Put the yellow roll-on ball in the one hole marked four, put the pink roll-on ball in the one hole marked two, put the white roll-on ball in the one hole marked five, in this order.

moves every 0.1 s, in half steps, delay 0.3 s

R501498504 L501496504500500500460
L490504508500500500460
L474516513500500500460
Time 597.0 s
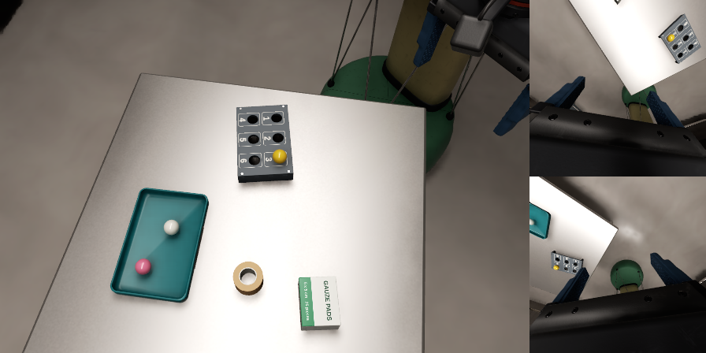C561 R437593409500600500444500583110e427584527 L552596331500600500444500583110e666594325

L456532521500500500460
L438546527500500500469
L427556532
L422560533e427520487
L422558533e435506489
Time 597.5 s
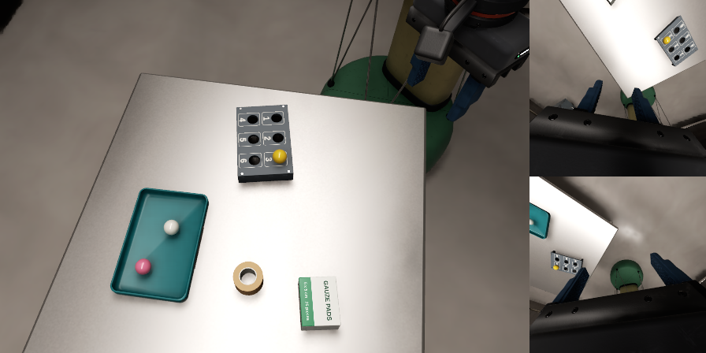C561 R437593409500600500444500583110e427584527 L543603334500600500443500582041e658597323

L422558535e426506491
L424558534
R501496502 L422564535
L429566531
L434568528
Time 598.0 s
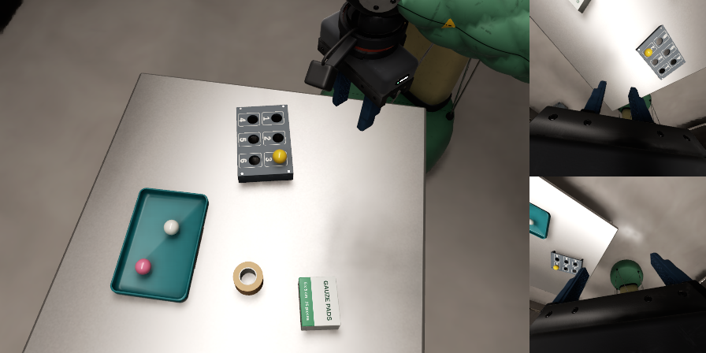C561 R437593409500600500444500583110e427584527 L521620343501600500444500583041e640600320

L445568524
L458564521e458530503
L474556514498500501500e469522503
L485546511
L492536506
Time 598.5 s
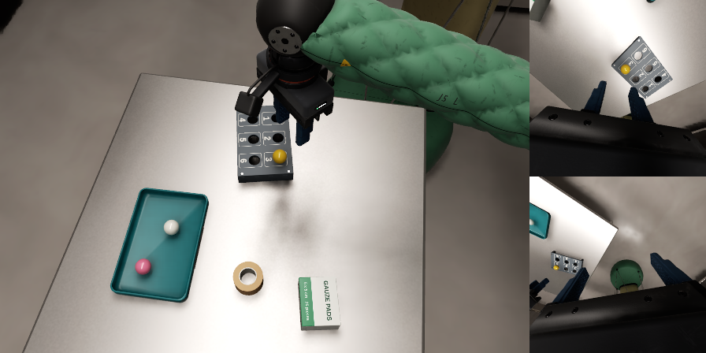C561 R437593409500600500444500583110e427584526 L504640349501600501443500582041e625608320

L497524503
L500510502
hold
hold
R501498504
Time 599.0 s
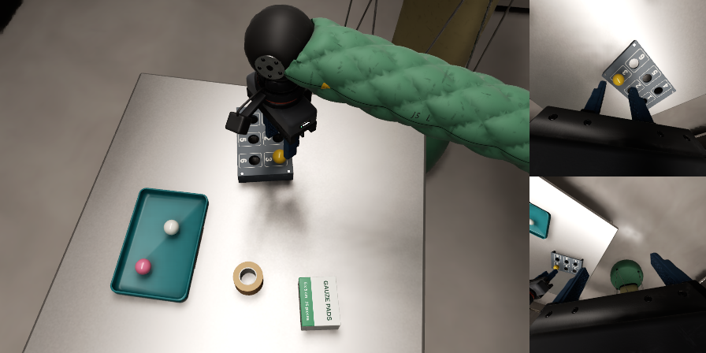C561 R437593409500600500444500583110e427584526 L502649350500600500444500583041e623612321

hold
hold
L501494504
hold
L501494504
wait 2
L500516502
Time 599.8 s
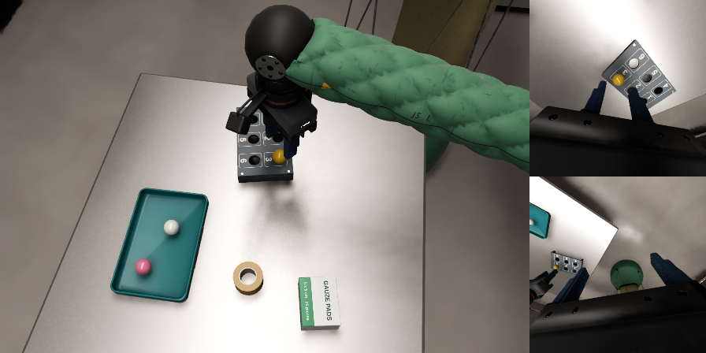C561 R437593409500600500444500583110e427584527 L502649350500600500444500583041e624612321

L498534501
L499538504
L500532502
L500524502
L501516504
L501506504
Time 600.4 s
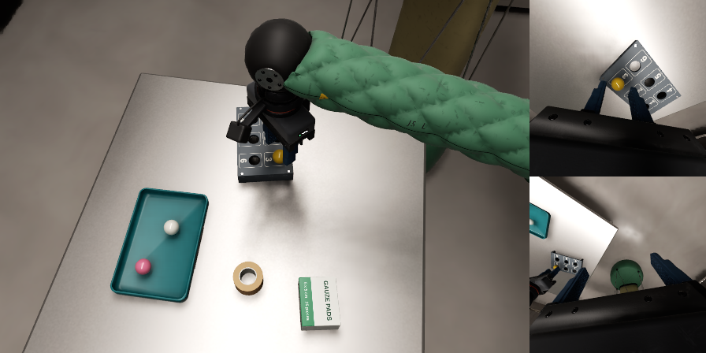C561 R437593409500600500444500583110e427584527 L502656350500600500444500583041e624615321

hold
hold
L500496502500500500479
hold
hold
hold
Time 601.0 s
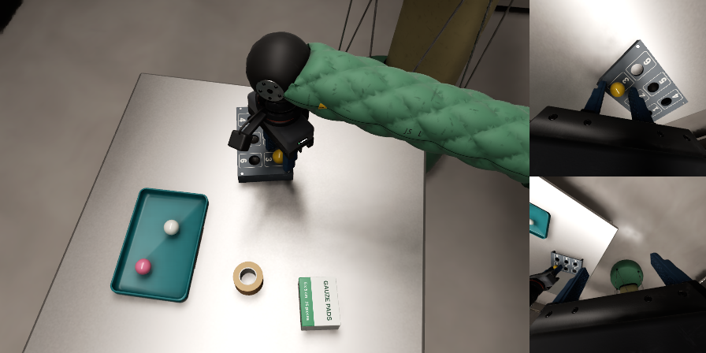C561 R437593409500600500444500583110e427584527 L502659350500600500444500583041e624616321

hold
hold
L501488502500500500494
L501470502
L497448512
L488432526e467482499
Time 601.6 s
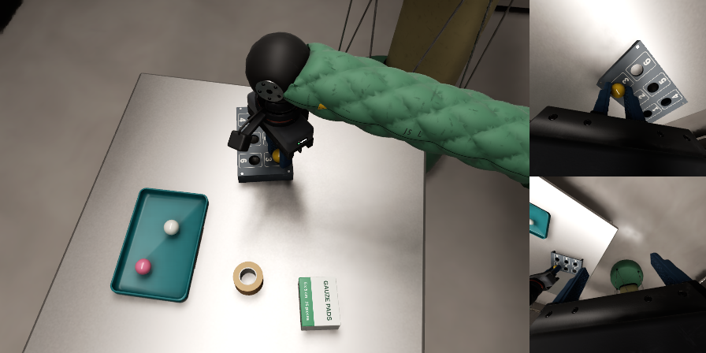C561 R437593409500600500444500583110e427584527 L502659350500600500444500583024e624616321

L475438547e444482501
L460460575
L456488582
L460506575
L473516553502500500500
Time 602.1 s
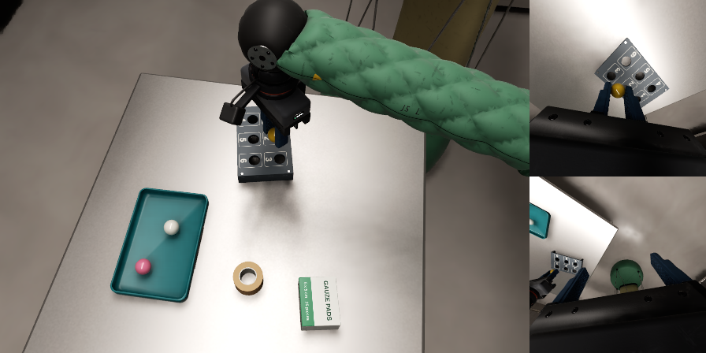C561 R437593409500600500444500583110e427584527 L499647355500600500444500583024e619611321

L486522532
L496516516
R501496502 L500506508
hold
hold
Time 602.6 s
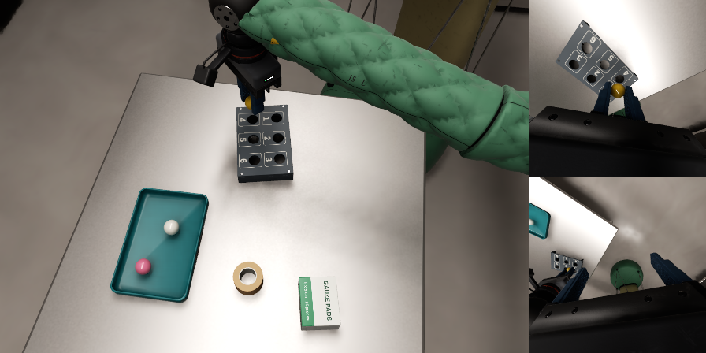C561 R437593409500600500444500583110e427584526 L490649371500600500444500583024e605615323

hold
L500512502
L501526504
R501496504 L501528504
R501496504 L501524502
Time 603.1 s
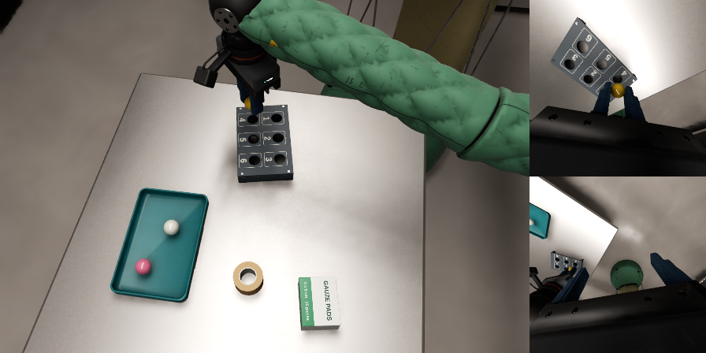C561 R437593409500600500444500583110e428584526 L490650371500600501444500583024e604616323

L500520502
L500516502498500501500e493506503
L501510504
L501506502
hold
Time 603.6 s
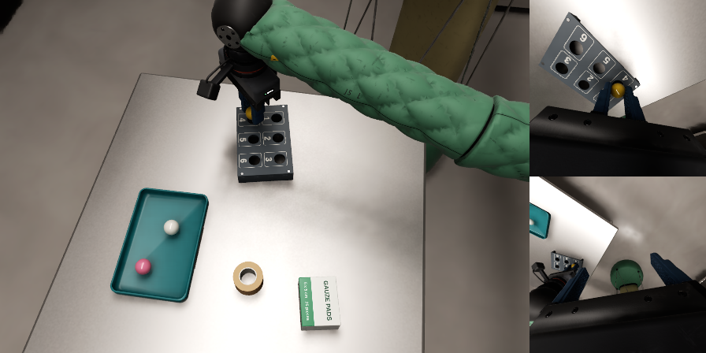C561 R437593409500600500444500583110e427584526 L490658371500600501444500583024e605618323

hold
L501498504
hold
L501498504500500500517
hold
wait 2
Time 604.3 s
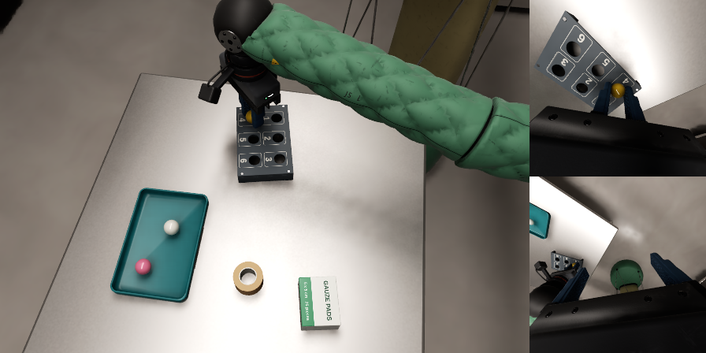C561 R437593409500600500444500583110e427584526 L490659371500600499443500582024e606619323

L500492502
L500476502
L498456500
L489444485
L477442466
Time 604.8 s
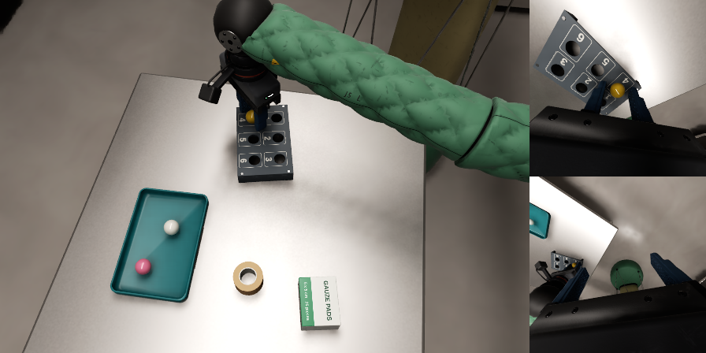C561 R437593409500600500444500583110e428584526 L490659371500600500443500583041e605618323

L462460442
L450480423500498500500e468488505
L446490415
L446496415500498500500
L446498415
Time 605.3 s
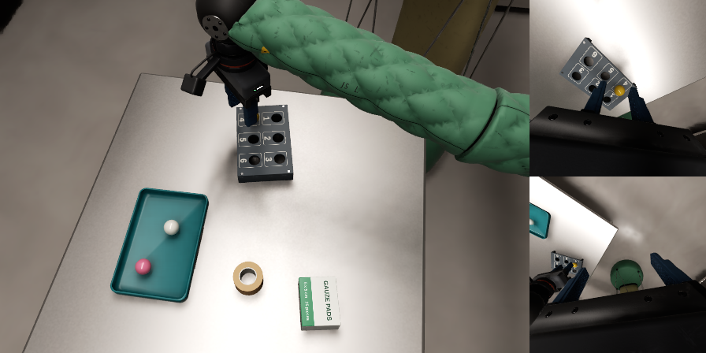C561 R437593409500600500444500583110e428584526 L483647361500600500443500582041e601613323

L446496415
L446496415498498501500e445490514
L444496413
L445498411
L446498415498498501500
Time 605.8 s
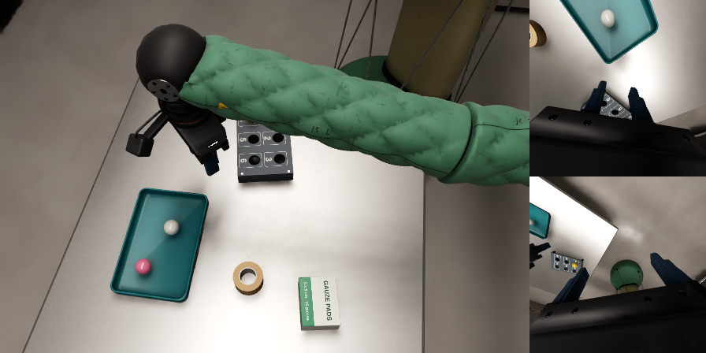C561 R437593409500600500444500583110e427584526 L468647337500600501442499582041e592611325

L445500417
L449504420
L459516437498498500500e429498531
L471526456e442504528
L483528476e460508521
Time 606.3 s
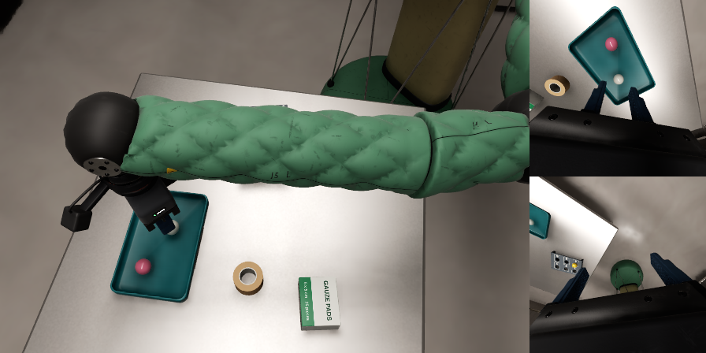C561 R437593409500600500444500583110e427584526 L453648313500600501441499581041e577608330

L494524488e474514516
L498512500
hold
hold
hold
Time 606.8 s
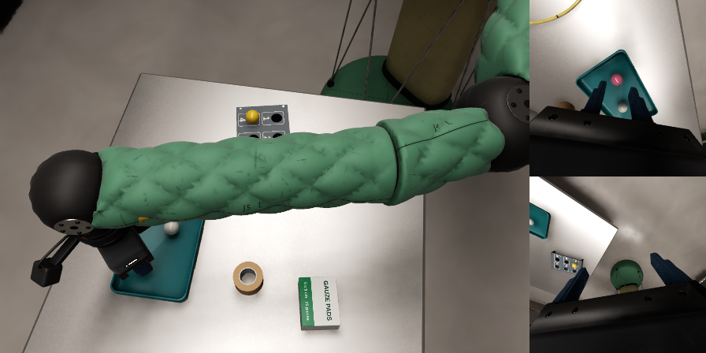C561 R437593409500600500444500583110e427584526 L448655304500600501440500580041e571609333

L501512502
L502526500
R501498502 L502530500
L501526502500498502500
L501518504
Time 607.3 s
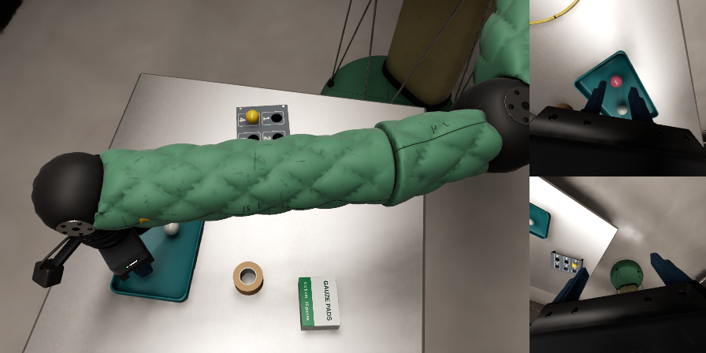C561 R437593409500600500444500583110e427584526 L447657304500600500440500580041e571611333

L501510504
hold
L501498502
hold
hold
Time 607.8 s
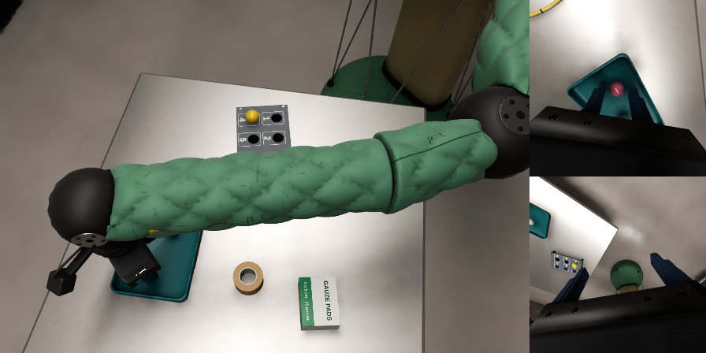C561 R437593409500600500444500583110e427584527 L447663304500600500440500580041e572613333

L501496502500500500479
hold
L501496504
hold
hold
hold
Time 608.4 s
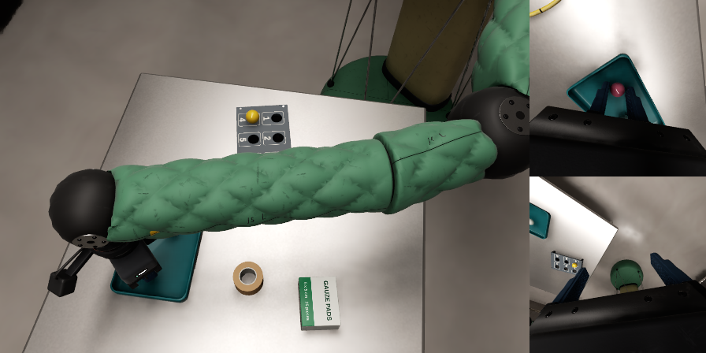C561 R437593409500600500444500583110e427584527 L448663304500600500440500580024e572614333

L500494502500500500494
L500478502
L503458505
L509434512e487474503
L518418521498498500500
L536426539
L554448558500498500500
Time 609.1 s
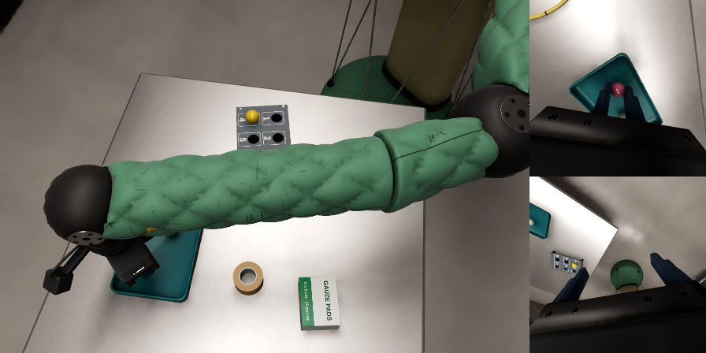C561 R437593409500600500444500583110e427584527 L448658304500600500440499580024e573610332

L566474569502498499500
L572490578502498499500e556510482
L574498581502498499500
L574498581502496499500
L574498581
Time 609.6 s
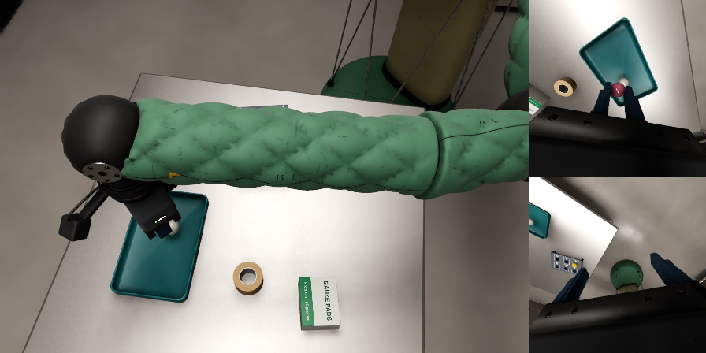C561 R437593409500600500444500583110e427584527 L459644315499600499438500579024e584608327

L575498583500498498500
L576498581500496498500e545510492
L576498581e547508492
L574498581502498500500e540508495
L570502578502498500500
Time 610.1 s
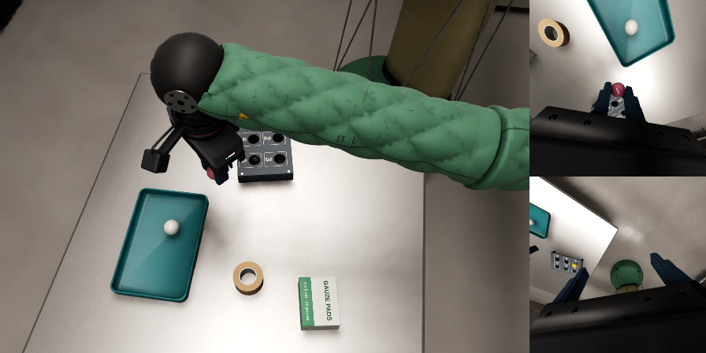C561 R437593409500600500444500583110e427584527 L480645339500600499436501577024e606610322

L559510565502496499500
L547518552
L529522533
L514520520500498500500
L506512510
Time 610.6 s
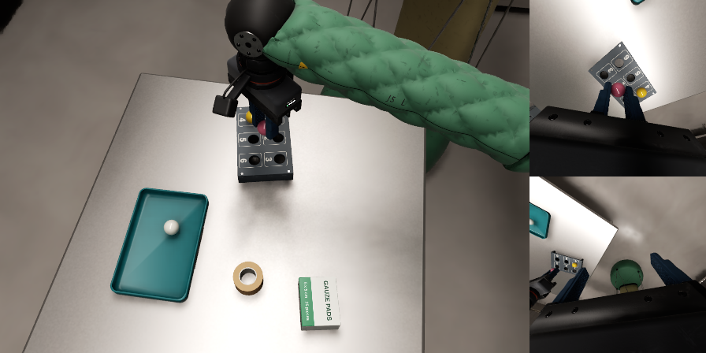C561 R437593409500600500444500583110e427584527 L498646358500600500434500575024e618612321

hold
hold
hold
L501510502
L502522500500498500500
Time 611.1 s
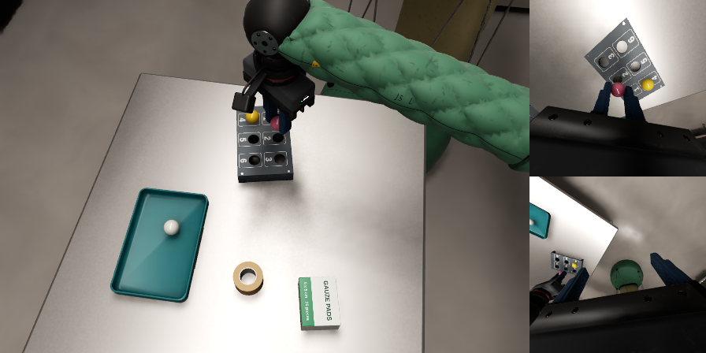C561 R437593409500600500444500583110e427584526 L501650361500600500433500574024e619614321

L502526500
L500524502500496500500
L500520502
L501514502500498500500
L501508504500498500500
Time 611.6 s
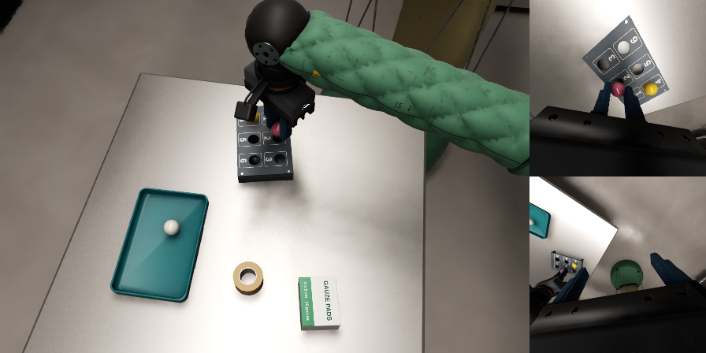C561 R437593409500600500444500583110e427584526 L501655361500600500432500574024e620615321

L501506504500498500500
L500502502500498500500
hold
hold
L501496502500500500517
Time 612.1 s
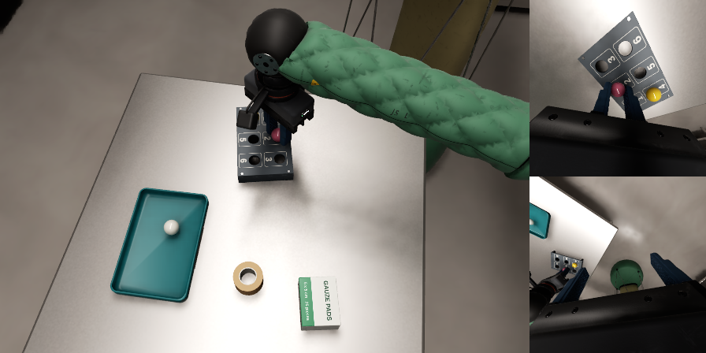C561 R437593409500600500444500583110e427584527 L501659361500600500430500572024e620618322

hold
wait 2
L501494502
L500476502e488490499
L496454501
L480442487
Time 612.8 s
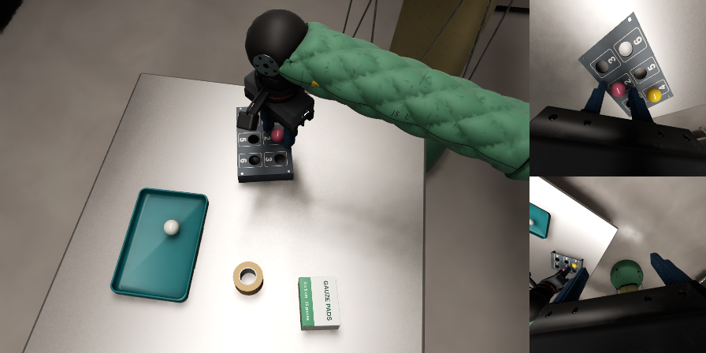C561 R437593409500600500444500583110e427584526 L501659361500600501430500572041e621617322

L464446469
L442460448
L427480434
L422494430e434498509
L420496430498500501500e427496512
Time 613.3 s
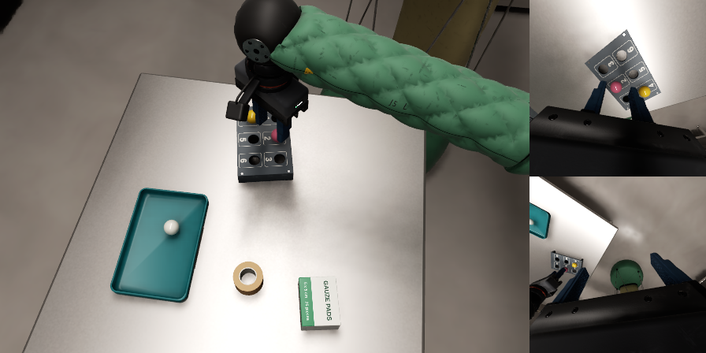C561 R437593409500600500444500583110e427584526 L496648356500600501430500572041e614613321

L420496430e423496515
L422496430
L424498431
L427506434
L437518444
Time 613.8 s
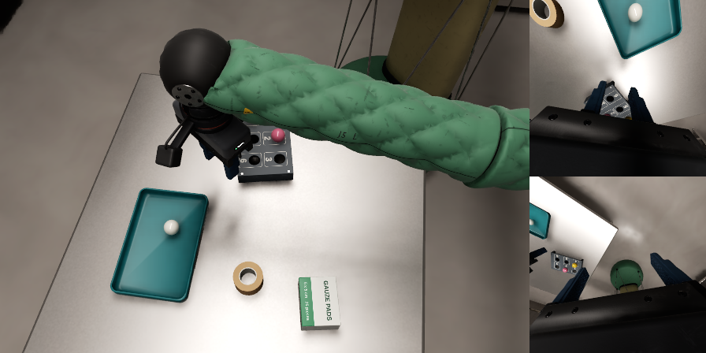C561 R437593409500600500444500583110e427584527 L474647335500600501430500572041e597611324

L456528461
L476530478
L490524491e475508511
L498514501
hold
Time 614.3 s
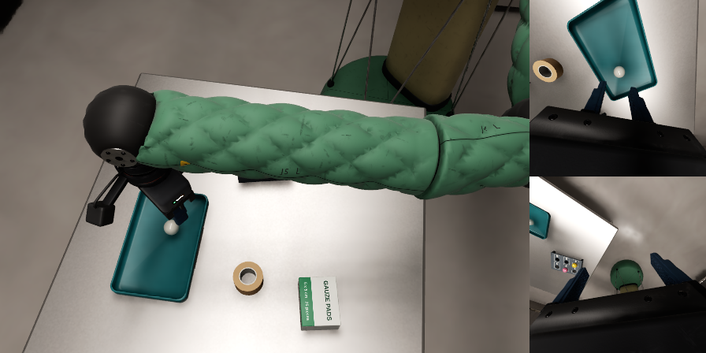C561 R437593409500600500444500583110e427584526 L458651320500600501430500572041e584612328

hold
hold
L500512502
L500528502
L500532502
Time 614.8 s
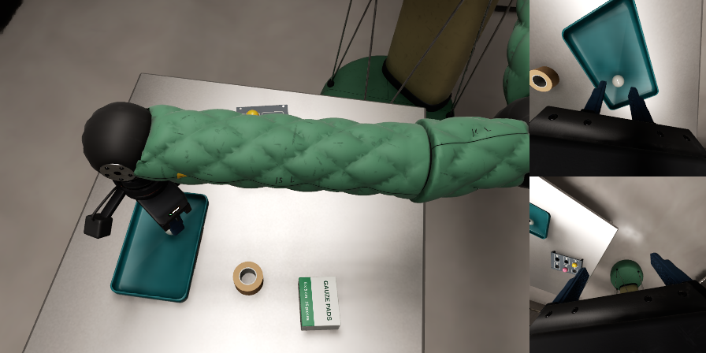C561 R437593409500600500444500583110e427584527 L457654320500600500430500572041e584612328

L500526502
L499520504
L501512504
L501504502
hold
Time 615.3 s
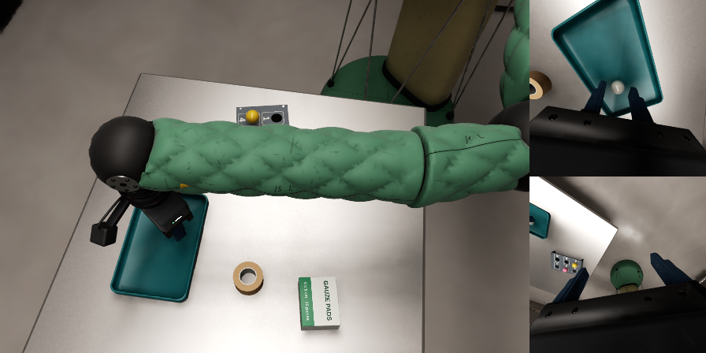C561 R437593409500600500444500583110e427584527 L457661319500600500430500572041e584615329

hold
hold
L501496502500500500479
hold
hold
L499496504
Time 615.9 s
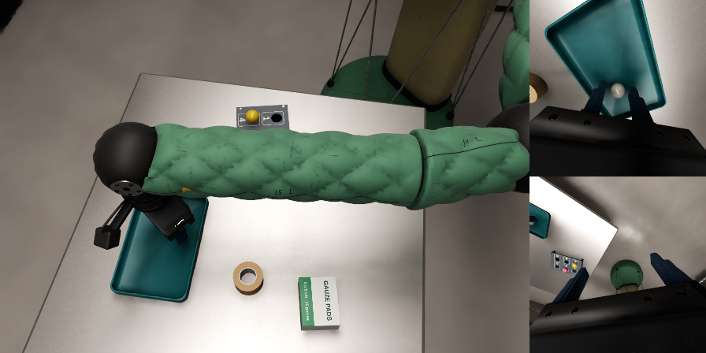C561 R437593409500600500444500583110e427584527 L457663319500600500430500572041e584616329

L499488504
L501472504500500500494
L504448507
L509426512498498500500
L522420528e497474497
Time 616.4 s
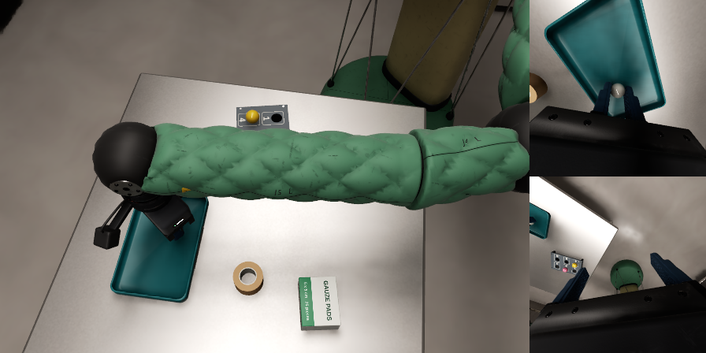C561 R437593409500600500444500583110e427584527 L457662319500600500430500572024e584615329

L540436550e516478491
L554460568502498500500
L562478576
L565494581502498499500
L567498583500498498500
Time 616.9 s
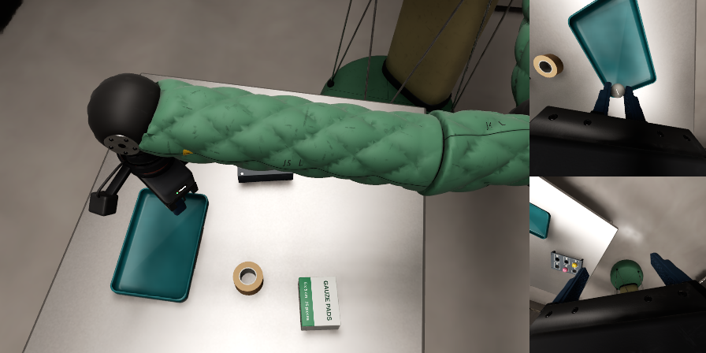C561 R437593409500600500444500583110e427584527 L463646327500600499429501571024e591609326

L566500585500498498500e532508493
L565500581
L558504575502498499500
L549514563
L533520543
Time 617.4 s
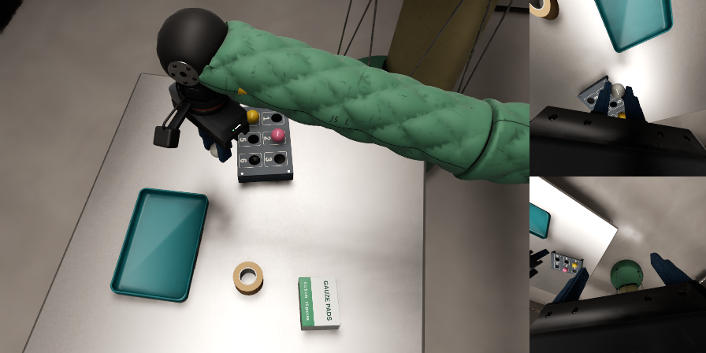C561 R437593409500600500444500583110e427584526 L480645349500600499428501569024e603611323

L519524523500498500500
L507516512500498500500
hold
L501498504
hold
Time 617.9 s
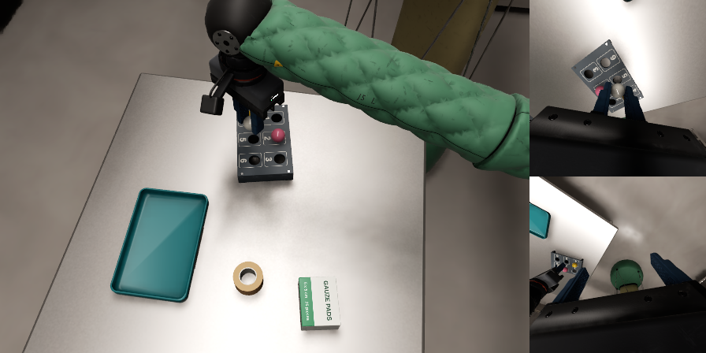C561 R437593409500600500444500583110e427584526 L490650360500600500427500568024e609615322

hold
L500510502
L500524500
L502526500
L501522502
L501518504
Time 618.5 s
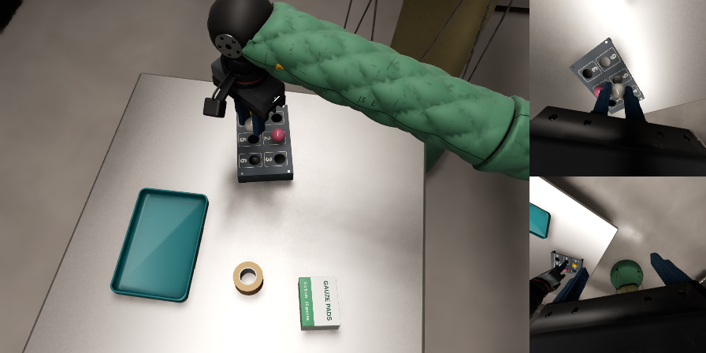C561 R437593409500600500444500583110e427584526 L490652360500600500427500568024e609616322

L501516504
L501510502
L500506502
hold
hold
